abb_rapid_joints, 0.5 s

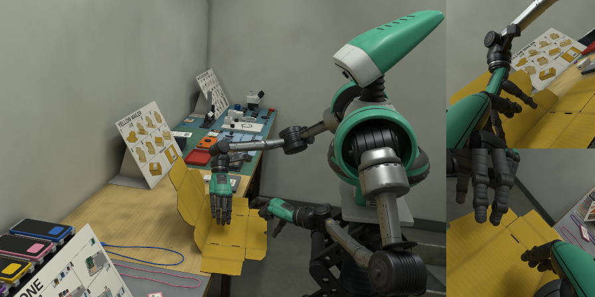R joints 51 25 -58 83 84 -78 -67, 438 -5 855, 0 1 -100, -35 94 1, 96, tips 15 -12 123, 21 106 124, 4 106 126, -13 107 122, -28 105 102. L joints -16 43 -53 133 -66 -40 78, 298 17 864, 58 -26 -77, -70 33 -63, 96, tips 15 12 123, 23 -104 125, 6 -106 125, -10 -40 66, -22 -39 60. Torso joints 298. Base. Camera 205 1251 1540, 18 -92 -33, -97 -22 6
T_ROB_R: MoveAbsJ [51.2,24.6,-57.9,83.5,84.5,-78.2,-66.6], vmax, fine, tool0;
T_ROB_R: g_MoveTo 96.0;
T_ROB_R: Set_thumb [15.0,-12.3,122.9];
T_ROB_R: Set_index [21.1,106.0,124.1];
T_ROB_R: Set_middle [4.0,105.9,125.5];
T_ROB_R: Set_ring [-12.6,106.6,122.0];
T_ROB_R: Set_little [-28.0,104.5,102.1];
T_ROB_L: MoveAbsJ [-16.0,43.3,-52.8,133.0,-66.0,-39.6,78.2], vmax, fine, tool0;
T_ROB_L: g_MoveTo 96.0;
T_ROB_L: Set_thumb [15.0,11.9,123.0];
T_ROB_L: Set_index [23.4,-104.2,124.8];
T_ROB_L: Set_middle [6.2,-106.3,125.4];
T_ROB_L: Set_ring [-9.8,-40.1,65.9];
T_ROB_L: Set_little [-21.6,-38.6,60.0];
Set_torso [297.9];
Set_base [0.0,0.0,0.0];

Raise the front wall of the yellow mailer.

T_ROB_R: MoveAbsJ [52.4,18.2,-59.0,70.6,83.7,-76.9,-73.1], vmax, fine, tool0;
T_ROB_R: Set_thumb [15.0,-12.7,123.7];
T_ROB_R: Set_index [21.1,105.7,124.8];
T_ROB_R: Set_middle [4.1,106.1,125.5];
T_ROB_R: Set_ring [-12.5,106.5,122.0];
T_ROB_R: Set_little [-28.4,104.5,102.4];
T_ROB_L: MoveAbsJ [-16.0,43.3,-52.7,133.0,-66.0,-39.5,78.3], vmax, fine, tool0;
T_ROB_L: Set_thumb [14.8,11.9,123.0];
T_ROB_L: Set_index [23.5,-106.1,124.1];
T_ROB_L: Set_middle [5.9,-105.9,125.0];
T_ROB_L: Set_ring [-9.8,-40.2,65.8];
T_ROB_L: Set_little [-21.3,-39.0,60.7];
